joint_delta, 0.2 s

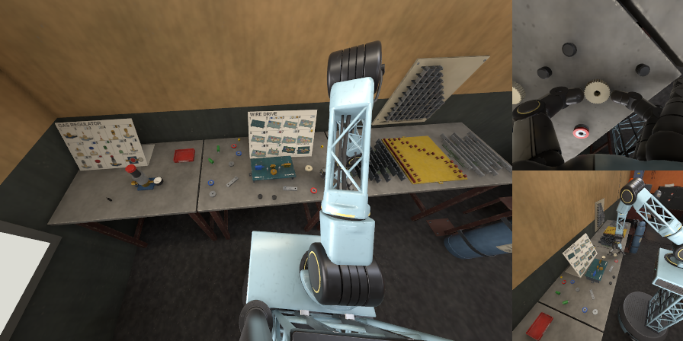R joints -2 52 -28 119 62 25 60, 568 -202 863, 0 0 -100, -71 -70 0, 43, tips 0 -34 158, 30 125 157, 0 32 160, -30 115 165. Torso joints 631. Base. Camera 11 208 1771, 56 4 -83, 7 -100 0

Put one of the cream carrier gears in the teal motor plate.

R500500500500500500500499t500502500i500499500m500499500r500508494
